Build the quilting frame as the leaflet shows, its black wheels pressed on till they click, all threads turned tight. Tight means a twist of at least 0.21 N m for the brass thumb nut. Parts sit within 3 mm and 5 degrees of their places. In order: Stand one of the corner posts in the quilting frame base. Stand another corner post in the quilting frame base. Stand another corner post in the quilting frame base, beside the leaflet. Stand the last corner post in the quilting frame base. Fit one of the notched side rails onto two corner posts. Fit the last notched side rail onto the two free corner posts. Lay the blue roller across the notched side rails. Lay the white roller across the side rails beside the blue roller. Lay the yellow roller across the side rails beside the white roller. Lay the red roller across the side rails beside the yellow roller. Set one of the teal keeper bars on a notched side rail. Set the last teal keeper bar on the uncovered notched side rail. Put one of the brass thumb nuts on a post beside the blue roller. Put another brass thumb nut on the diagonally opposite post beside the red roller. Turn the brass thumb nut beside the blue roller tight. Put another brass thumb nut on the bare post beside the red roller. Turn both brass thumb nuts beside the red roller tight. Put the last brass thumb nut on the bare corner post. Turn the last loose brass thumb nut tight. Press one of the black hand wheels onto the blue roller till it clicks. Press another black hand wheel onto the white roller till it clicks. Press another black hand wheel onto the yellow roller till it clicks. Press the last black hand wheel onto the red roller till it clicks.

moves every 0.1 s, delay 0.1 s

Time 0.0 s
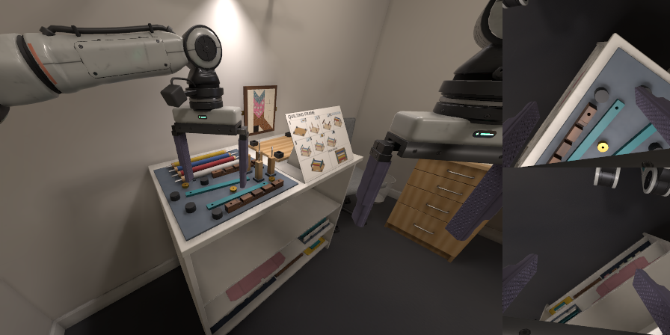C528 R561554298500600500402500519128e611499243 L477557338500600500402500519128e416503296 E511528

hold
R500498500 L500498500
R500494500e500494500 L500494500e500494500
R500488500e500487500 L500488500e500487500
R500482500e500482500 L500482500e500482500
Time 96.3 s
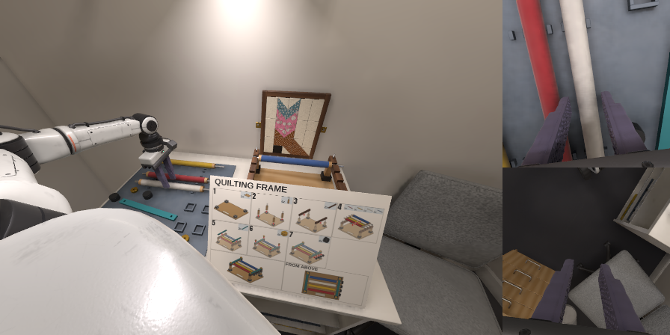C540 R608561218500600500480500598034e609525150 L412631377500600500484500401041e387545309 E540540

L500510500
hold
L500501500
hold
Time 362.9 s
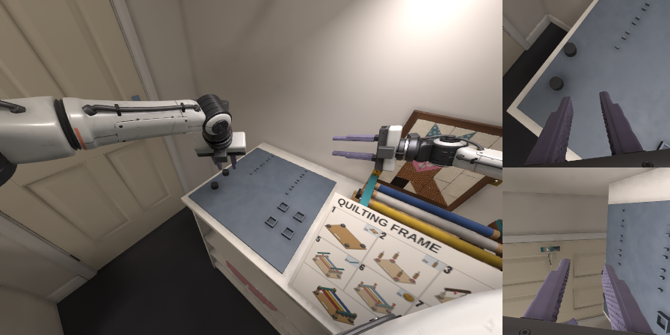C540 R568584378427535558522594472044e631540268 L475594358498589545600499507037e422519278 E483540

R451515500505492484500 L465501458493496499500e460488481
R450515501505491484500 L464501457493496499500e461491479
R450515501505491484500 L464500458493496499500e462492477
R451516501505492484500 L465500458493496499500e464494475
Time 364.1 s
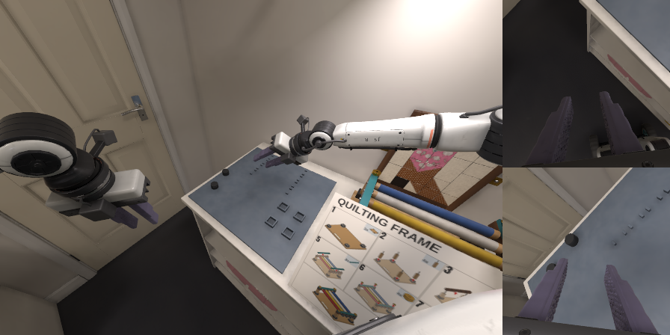C540 R504604380447571545583554513050e597530308 L430594304498598520597497524037e377515240 E483540

R452514502505492484500 L465500458494496499500
R453515502505492484500e439493520 L465500458493496499500
R452514502505492484500 L465500458493496499500
R452514502506492484500 L465499459494496500500
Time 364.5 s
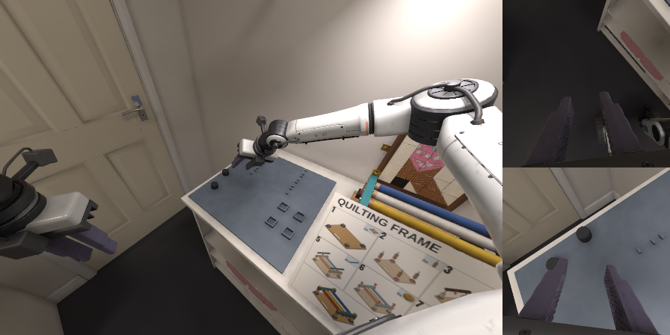C540 R483610381459580544591531527050e571527317 L414594286499599512595498530037e368521219 E483540

R453516502506491484500 L466500458494497500500
R454518503505492484500 L466500459493497499500
R456520502505492485500 L467499461493496499500
R467521501504494489500 L473499469495497500500
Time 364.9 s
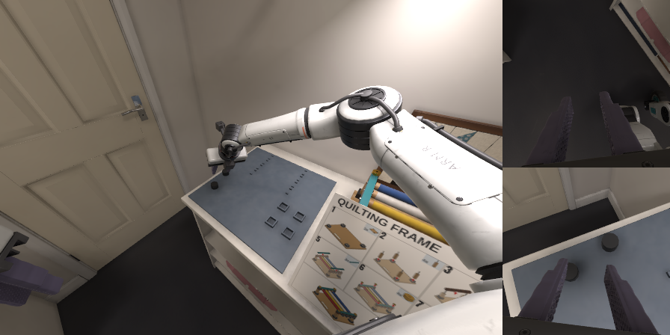C540 R463618382474585546591507540050e542533317 L400593268500600503594499535037e366531199 E483540

R481520501503496494500 L481499477497498500500
R493512501502498497500 L490499489
L497500497
hold
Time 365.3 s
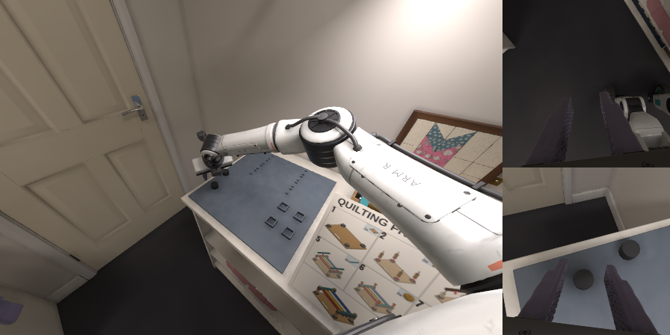C540 R457623382477585548590499543050e533538315 L395593262500600501593499536037e367536192 E483540

hold
R500511501 L500500500499500500500
R500521501
R500525501
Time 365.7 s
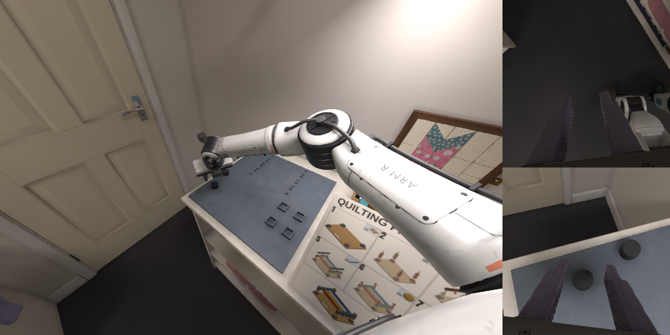C540 R458628382477585548590500543050e532542315 L395593262500600500593500536037e366535193 E483540

R501522501
R500520500
R500517500500500500460
R500510500500500500460
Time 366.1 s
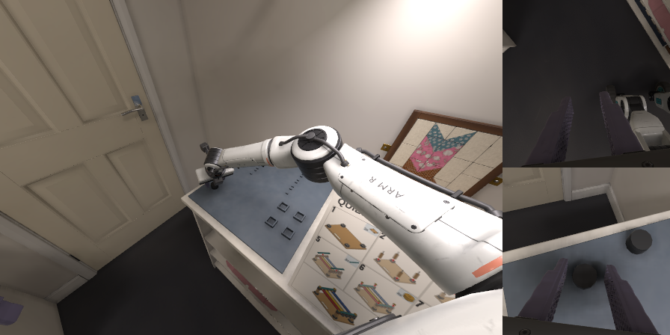C540 R458637383477585548590500543050e530548314 L395593262500600500593500536037e366535193 E483540

R500504500500500500460
R500501500500501500460
hold
hold
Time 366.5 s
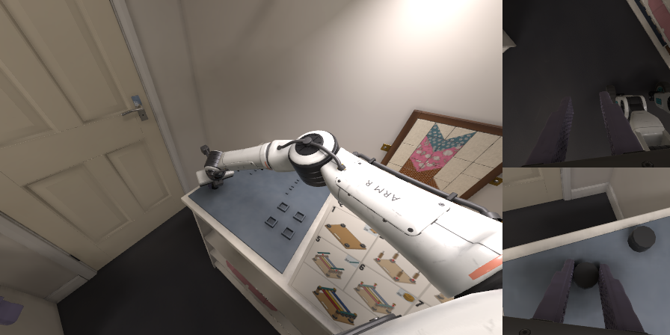C540 R458638383478585548590500543033e530549313 L395593262500600500593500536037e366535193 E483540

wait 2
R500487500
R500472500
R500458501e509468504
R500453500
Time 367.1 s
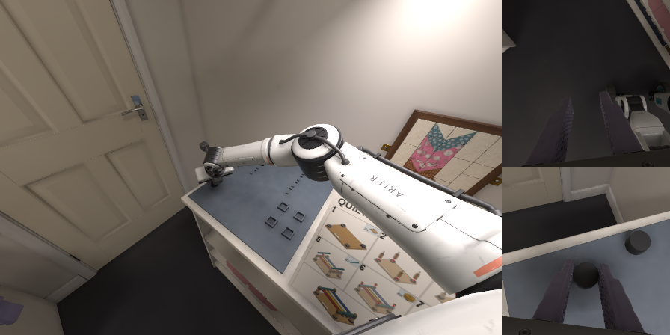C540 R458630383478585548590500543033e532541315 L395593262500600500593500536037e366535193 E483540

R501451500
R500455500
R499464500
R500475500
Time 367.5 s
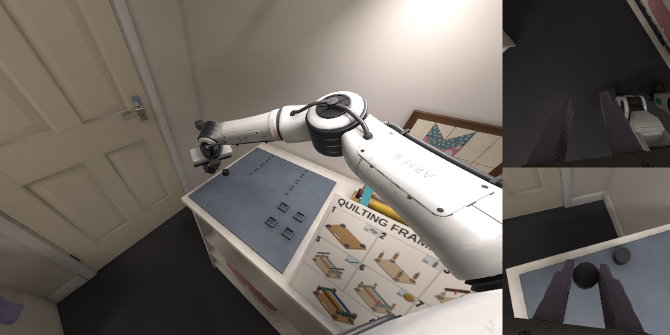C540 R458610383478585548590500543033e536529315 L395593262500600500593500536037e366535193 E483540

R500487500
R500496500
hold
hold
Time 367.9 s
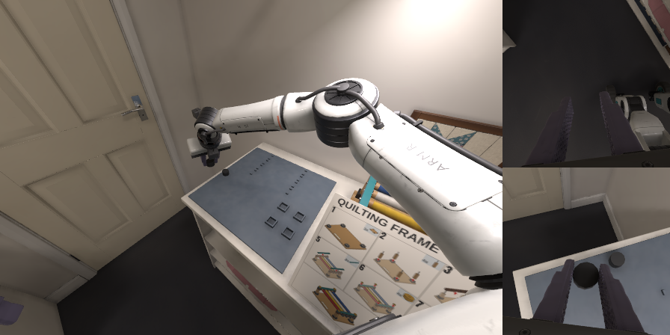C540 R458605383478585548590500543033e536528315 L395593262500600500593500536037e366535193 E483540

B500500497
B500500489
B500500478
R501500501 B500500467
L500500501 B500500457
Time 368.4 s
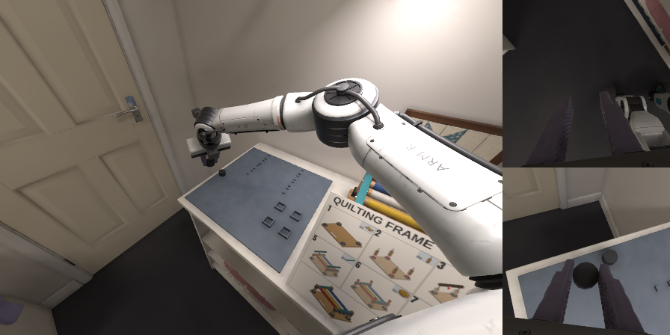C540 R458605383478585548590499543033e538528315 L395593262500600500593500536037e366535195 E483540

R501500500 L500500501 B500500447
R501500500 L501500501 B500500439
R502500501 B500500432
B500500427
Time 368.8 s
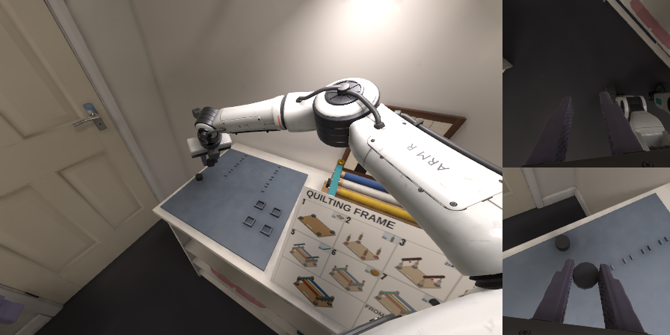C540 R458605383478585548590500543033e540528314 L395593262500600500593500536037e366535197 E483540

B500500424
B500500423
B500500422
B500500424
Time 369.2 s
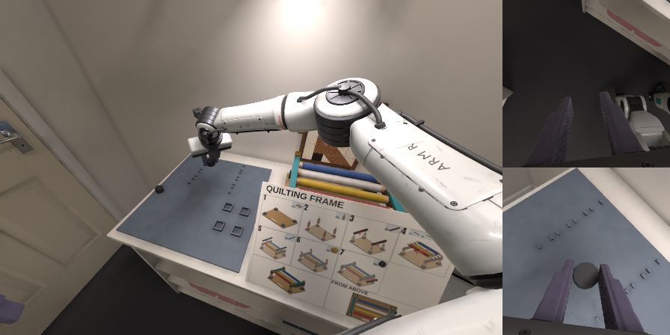C540 R458605383478585548590500543033e540528314 L395593262500600500593500536037e366535197 E483540

B500500428
B500500433
B500500440
B500500448
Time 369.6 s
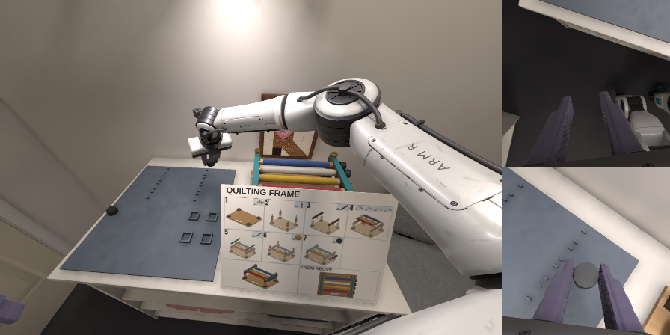C540 R458605383477585548590500543033e539528315 L395593262500600500593500536037e366535196 E483540

R499500499 B500500458
B500500468
L499500499 B500500479
R499500500 B500500491
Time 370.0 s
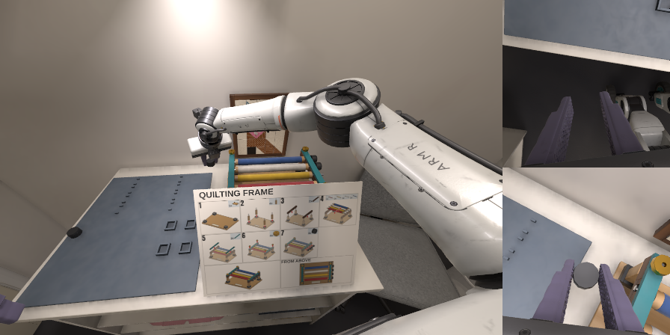C540 R458605383478585548590500543033e537528315 L395593262500600500593500536037e366535194 E483540

R498500500 L499500499
hold
hold
hold
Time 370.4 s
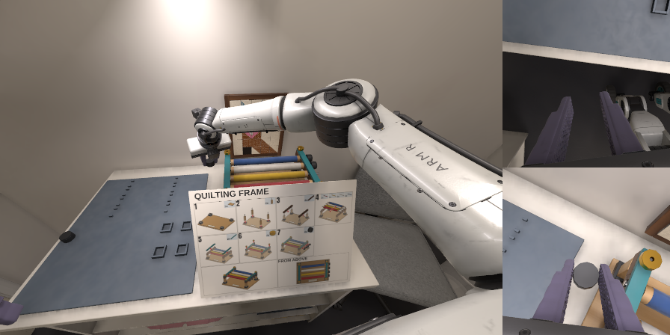C540 R458605383478585548590500543033e536528315 L395593262500600500593500536037e367535193 E483540

R507488499498502504500 L508500514501501500500
R516477498496503509500 L515500530502502500500
R531476498494504513500 L522500541502503501500
R542483497492505514500 L526500546503503501504
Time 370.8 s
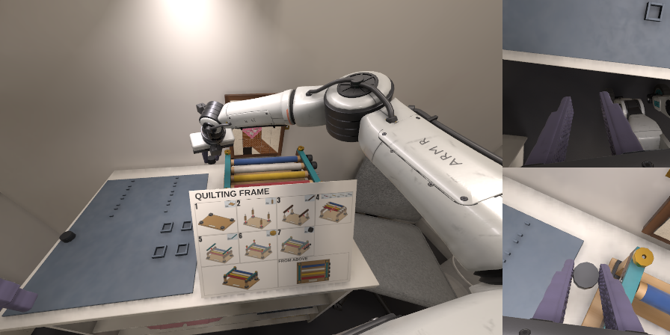C540 R463599382472584546591509540033e549523317 L399593270500600502594499535037e366529205 E483540

R547487496492506515500 L527500547504503501500
R549492495492506515500 L527499547504504500500e511480549
R550495495492506515500 L529499547504504500500e515482549
R550497496493505515500 L530499547504503501500e518486548
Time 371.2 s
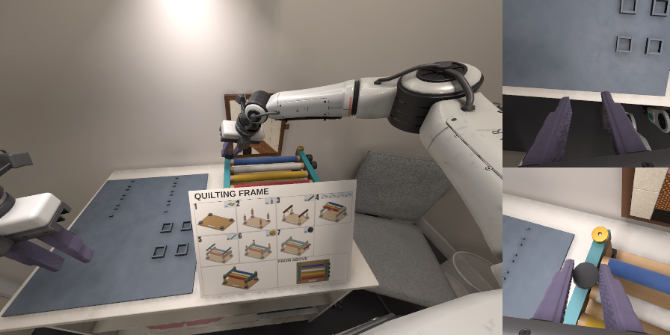C540 R483594380457581540590534529033e579524315 L411593291499600506596499529041e371520227 E483540

R550499496493505515500 L530500546504503501500e520491546
R550499496493505515500 L531500546504503500500e522493543
R550500496493505514500 L532500544504503500500e525495541
R550500496492505514500 L533500543504504501500e527497539
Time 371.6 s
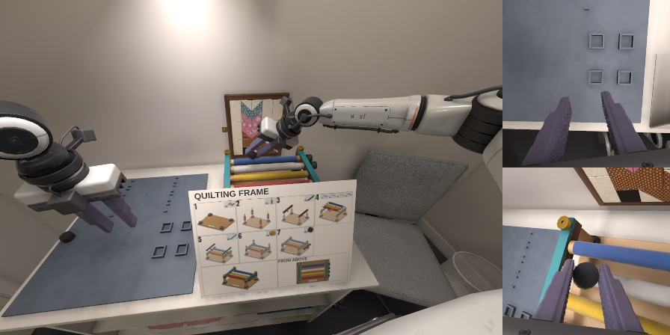C540 R505593378442573536581556517033e603531305 L424594310498599510597499525041e381516247 E483540

R551500496492506514500 L535500542504504501500e529498537
R551500497493506515500 L536499542504503500500e532499535
R550500497493505515500 L537499540504503500500e534501533
R551499497493505514500 L538500539504504501500e535503530
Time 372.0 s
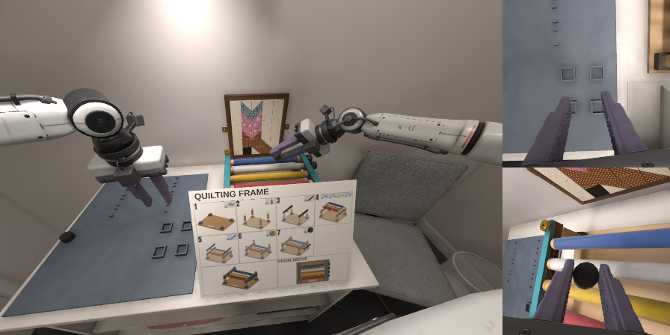C540 R527593377430563534568573504033e618539291 L440593329498599515598499520041e395516263 E483540

R551498497493505514500 L539500537504504501500e538503528
R550499496493505515500 L541500535504503501500
R550500497493506515500 L543500533504503501500
R550501497493506515500 L544500532505504500500
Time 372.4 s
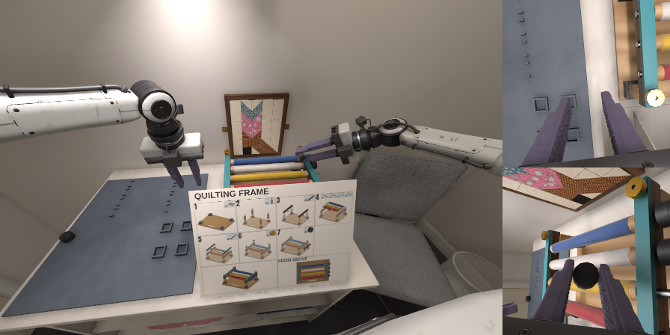C540 R550592375420550534550586490033e625542281 L458593344498598520599500515041e414519275 E483540

R550504497493505515500 L542505530504504500500e543510517
R547509498493506516500 L539510526504503501500e543511514
R540518498493506515500 L527518518503502501500e530514509
R530527498493505514500 L513524510e514516505
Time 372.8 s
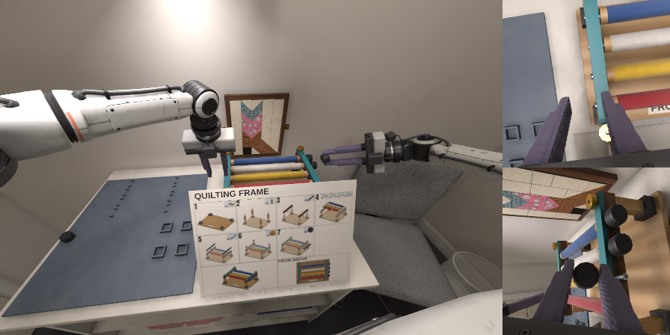C540 R571595374414534538528593477033e626545279 L476597356498597525600500509041e431524282 E483540

R512533499494505512500 L503526504e505513503
R495534499495504510500 L500523501501500500460
R484524499496504509500 L500513500
R481511499497503507500
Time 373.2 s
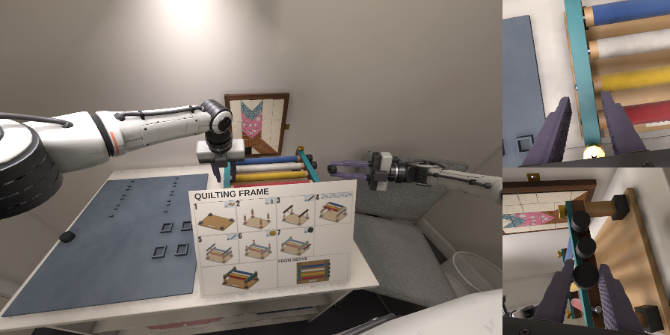C540 R574609373411522540509594468033e621554284 L478607357498597526600500509041e433529282 E483540

R486503499498502504500
hold
hold
hold
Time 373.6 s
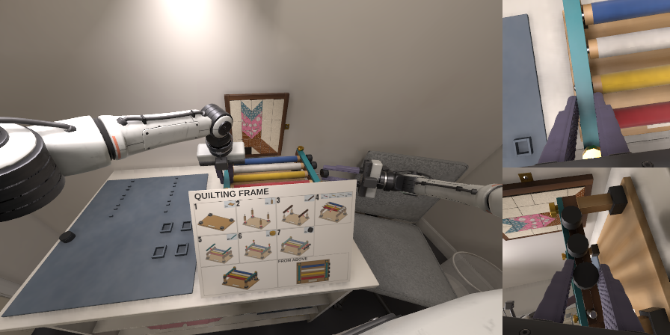C540 R570610373411518543503594466033e621554284 L477607358498597526600500509021e433529283 E483540

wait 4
L498499500
L498499500500500500500
hold
hold
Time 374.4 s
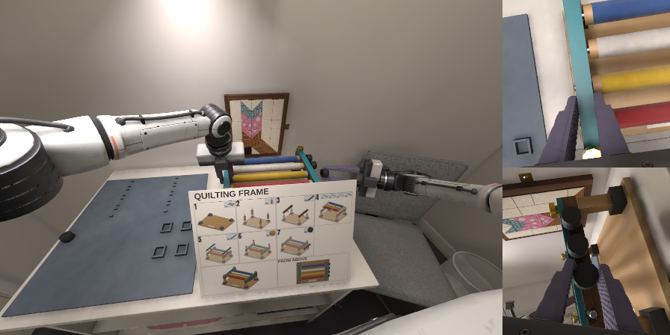C540 R570610373411518543503594466033e621554284 L477607358498597526600499509021e432529282 E483540

R495501500
R491501500
R490500499
R491500499
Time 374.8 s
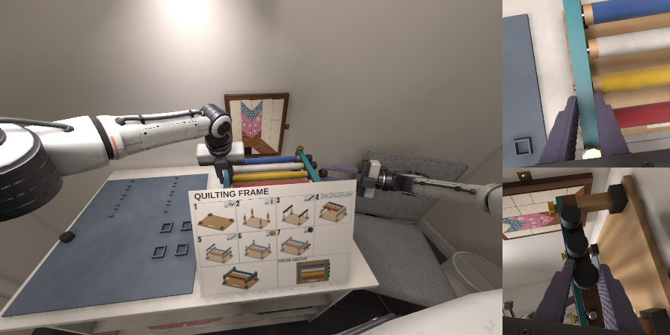C540 R567611373411518542503594466033e622554284 L477607358498597526600499509021e432529282 E483540

R491500499
R491500499
hold
hold
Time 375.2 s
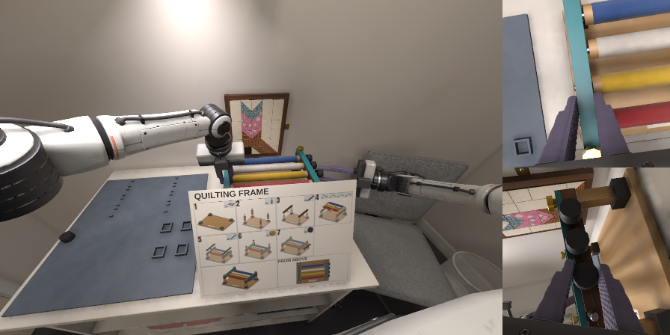C540 R564611373411518543503594466033e622554283 L477607358498597526600499509021e432529282 E483540

hold
R495500499500499500500 L501499499500500500500
R490499498 L504499499500501499500
R488499498500498501500 L508499499500501498500
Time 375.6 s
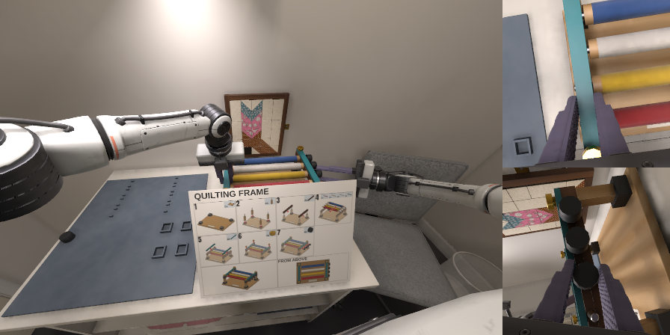C540 R563611373411519542504594466033e622554283 L477607358498597526600499509021e432529282 E483540

R485499497500497502500 L513499498500502497500
R481499497500496502500 L518499498500503496500
R477499495500495502500 L522498497500503494500
R473499495499495503500 L526498497500504493500
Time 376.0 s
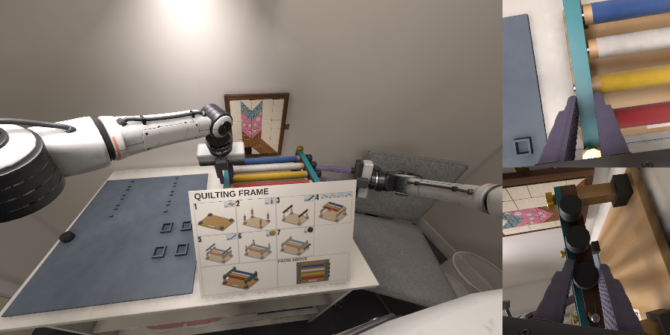C540 R562611373411518542503594466033e621554284 L477607358497597526600500509021e432529283 E483540

R470499494 L529498496501505492500
R469499494500494503500 L530498496
hold
hold
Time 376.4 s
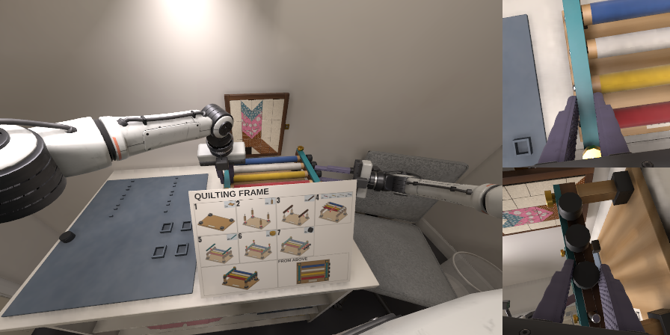C540 R561611373411518541503594466033e621554284 L478607358498597526600500509021e433530283 E483540

hold
R484499496500497502500 L521499497500503493500
R494499498500498501500 L514499498500502495500
R500500499500499500500 L507499499500502497500
R504500500500500500500e499497502 L501499499500501499500
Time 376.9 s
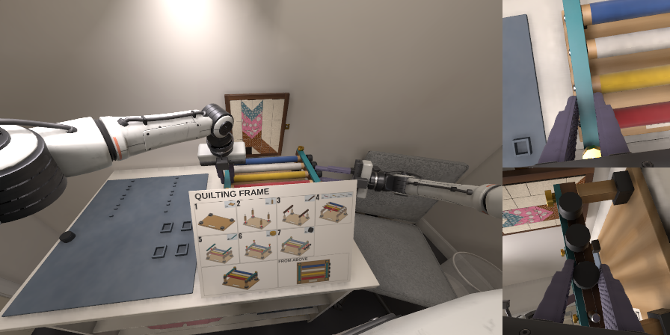C540 R562611372411518541503594466033e622554284 L478607358498597526600500509021e433530283 E483540

R508500501500501499500 L497499500500500500500
R510500502 L493499500500500501500
hold
R507500501500502499500
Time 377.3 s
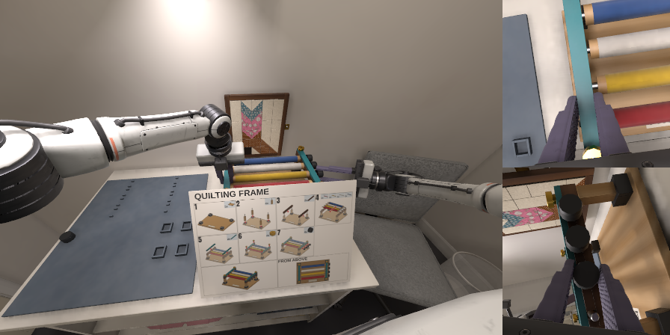C540 R563611373411518541504594466033e621554284 L477607358499597526600498509021e431530282 E483540

hold
hold
R501500500500501499500 L497499500
R497500500500501500511 L499499500500500501516
R496500500
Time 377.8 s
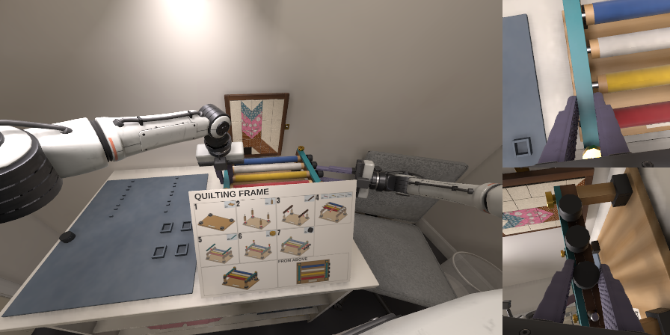C540 R563611372411518542503594466033e621554284 L477607358499597526600499509021e431530282 E483540

R497500500
hold
hold
hold
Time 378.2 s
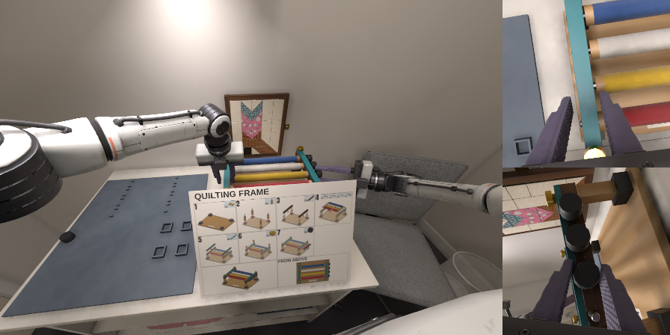C540 R562611372411518542503594466044e622554284 L477607358498597526600499509037e431530282 E483540

R502500500 L500498500
R513498498 L500486500
R523495495 L500473500e502485499
R523484489 L500471499e502482498
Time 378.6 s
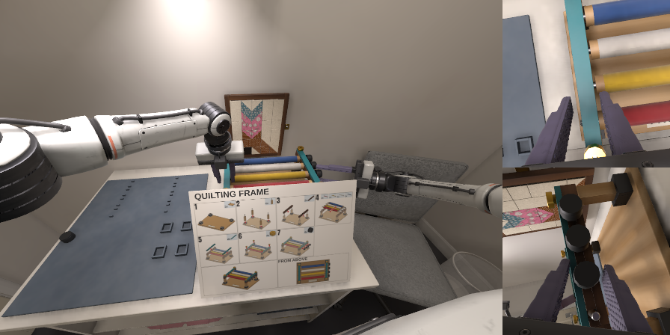C540 R566610372411518542503594466044e623553282 L477603358498597526600499509037e432526282 E483540

R515473484 L500476499
R506463481 L500486500
R499457480
R496456480
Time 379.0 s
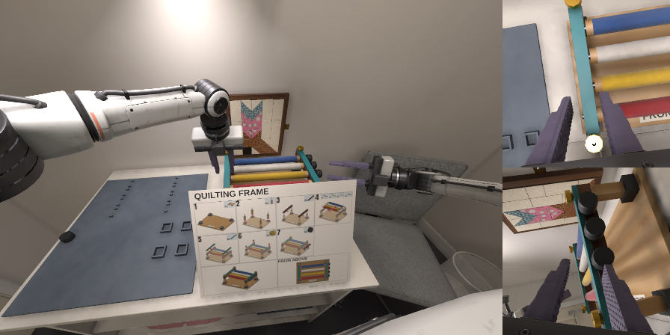C540 R571597365412519543503594466044e630543271 L477594358498597526600499509037e432523281 E483540

R494458480500499500500
R495467484
R496477489
R498488495
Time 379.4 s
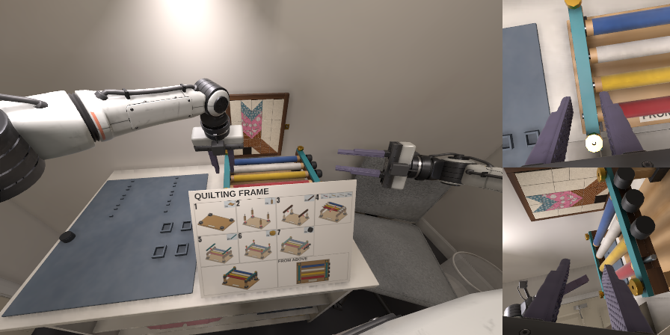C540 R569581357411519542504594466044e634537260 L477594358498597526600499509037e432523282 E483540

hold
hold
hold
hold
